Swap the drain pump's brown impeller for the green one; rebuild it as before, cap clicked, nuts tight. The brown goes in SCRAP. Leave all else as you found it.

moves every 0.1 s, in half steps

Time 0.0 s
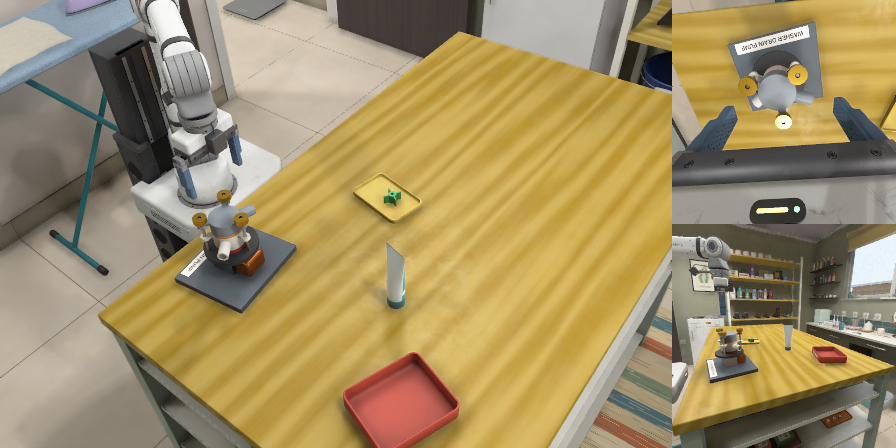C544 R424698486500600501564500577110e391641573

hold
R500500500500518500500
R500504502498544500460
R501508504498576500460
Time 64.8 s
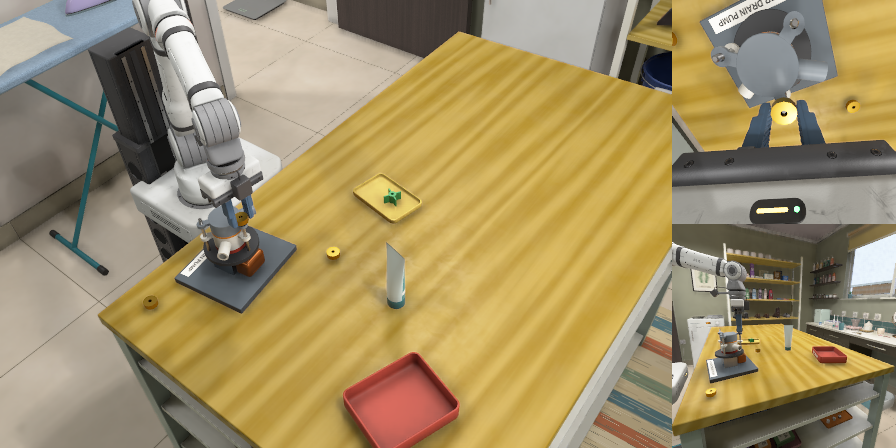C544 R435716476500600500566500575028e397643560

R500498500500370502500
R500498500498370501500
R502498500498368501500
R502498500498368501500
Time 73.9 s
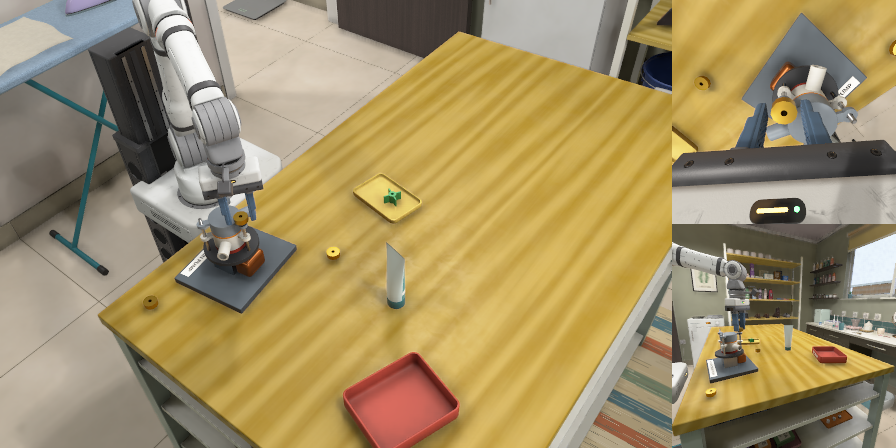C544 R435716476500600500402500481037e397643560

R500500500500554500500
R500500500500588500500
R500500500500612500500
R500500500500626500500
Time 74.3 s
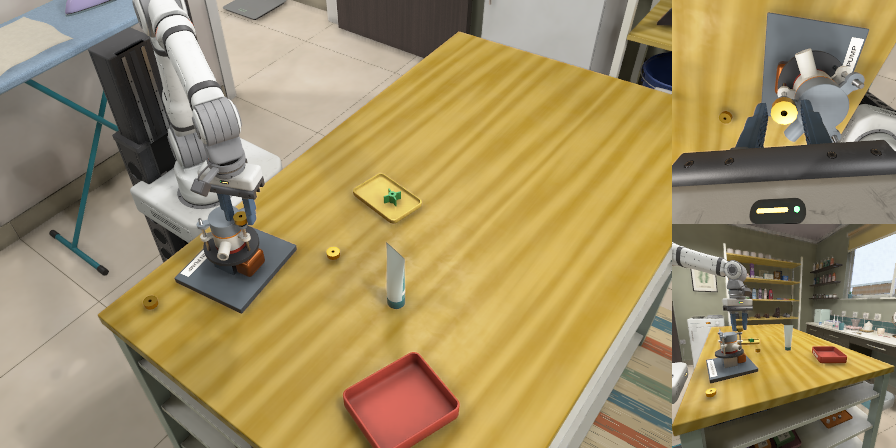C544 R435716476500600500409500542037e397643560

R500500500500630498500
R500500500500604498463
R500500500500556500500
hold
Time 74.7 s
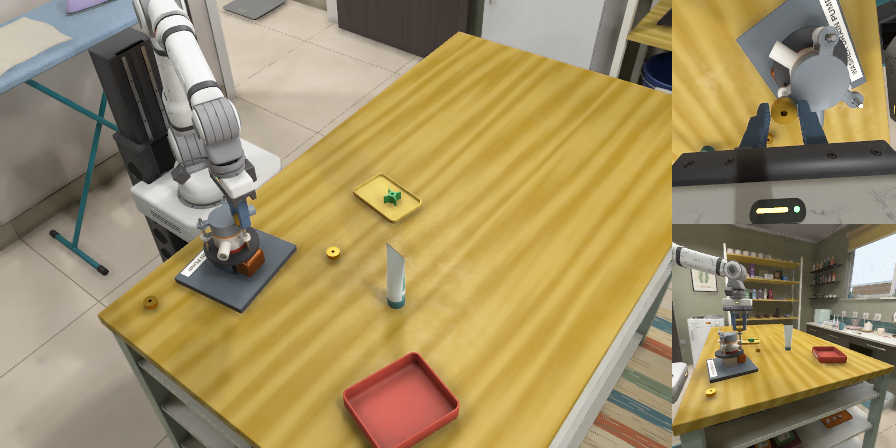C544 R435716476500600500448500586029e397643560

hold
hold
hold
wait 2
R502496500500472500500
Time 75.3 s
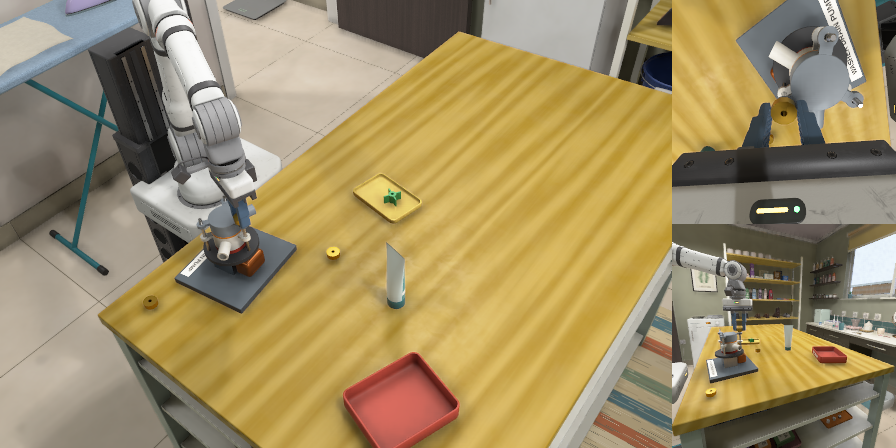C544 R435716476500600500447500585028e397643560

R502492500500442500500
R502492500500406500500
R500496500500394500500
R500500500500422500500
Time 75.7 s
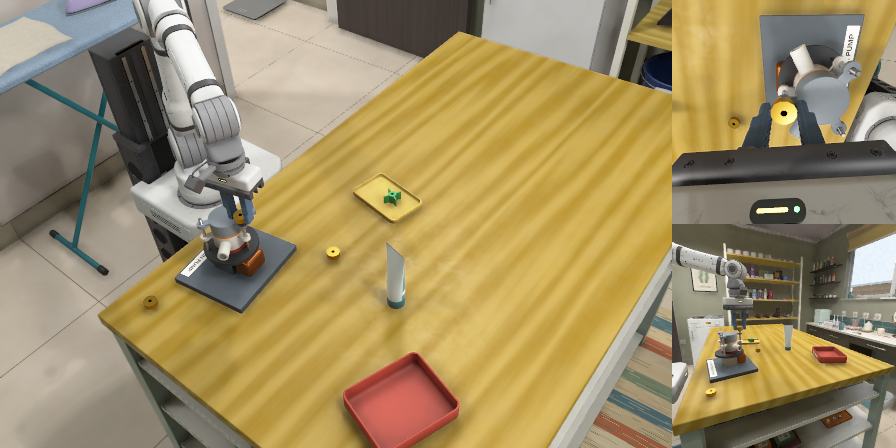C544 R435715476500600500408500538028e397643560

hold
hold
hold
R500484500
R506468501500502500500
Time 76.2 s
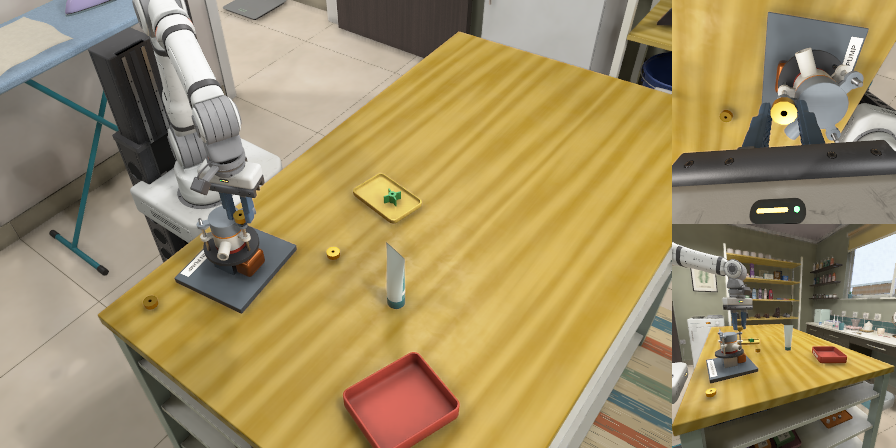C544 R435714476500600500405500532028e397643560

R531458514500518500500
R561460528500536500500
R587480539500556500500
R600504544500568498500
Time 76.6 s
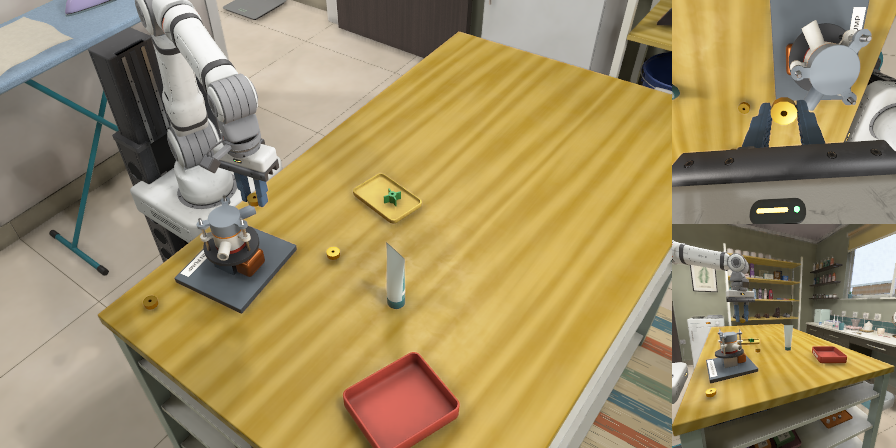C544 R445707480499600500415500552028e399643561

R602526545500576498500
R602538545500578498500
R596548543500578498500
R592556542500578498500
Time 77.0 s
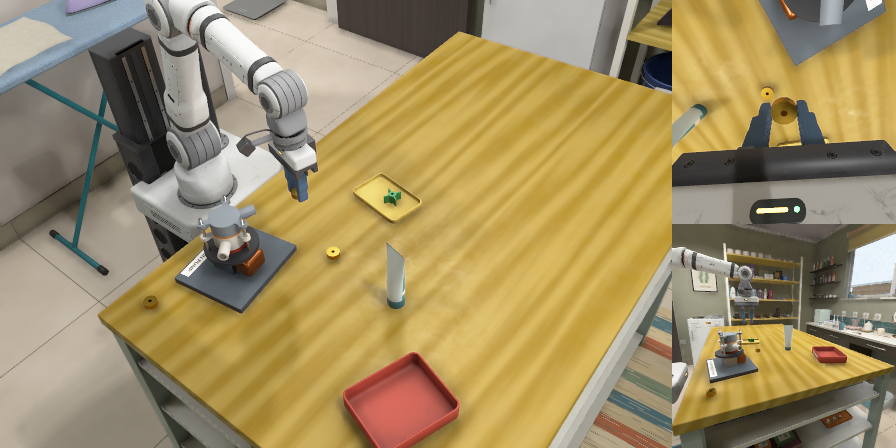C544 R465714490499600499452500588028e405644560

R587566539500578498500
R582574535500578498500
R573584531502578499500
R561592526502578499500
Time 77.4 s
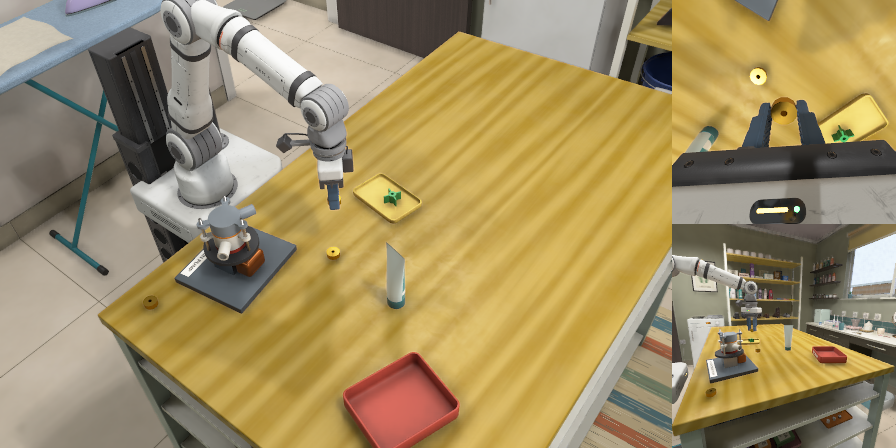C544 R481729497499600500504500600028e414647557

R546598520500576498500
R533596515500574498500
R520584509500566498500
R511570505500552500500
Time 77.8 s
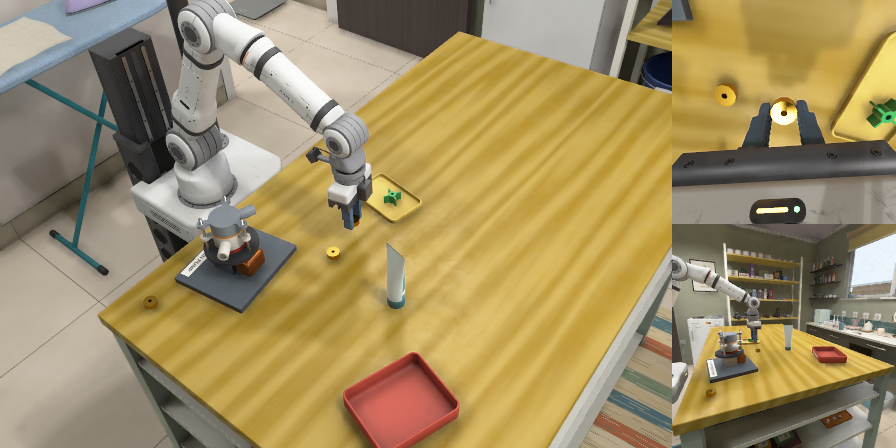C544 R489748500500600500552500585028e422650552

R503550503500530500500
R500534502
R498516500
hold
